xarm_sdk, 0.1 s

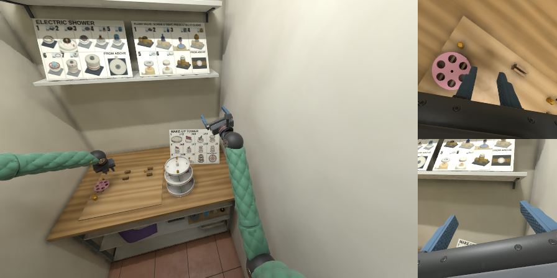R 816 48 1395, 85 48 24, 42 -87 26, 110. L 761 780 932, 28 23 -93, 63 -78 0, 36. Base. Camera 151 16 1715, 80 6 -59, 8 -100 0
right.set_servo_cartesian([815.8, 47.6, 1395.2, 47.9, -69.1, 159.6])
right.set_gripper_position(850)
left.set_servo_cartesian([761.4, 780.4, 931.9, -180.0, -20.9, 39.2])
left.set_gripper_position(279)
base.move(0.0, 0.0, 0.0)

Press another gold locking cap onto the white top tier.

right.set_servo_cartesian([815.7, 47.7, 1395.3, 48.0, -69.1, 159.5])
left.set_servo_cartesian([755.1, 826.3, 915.9, -179.9, -21.5, 41.2])
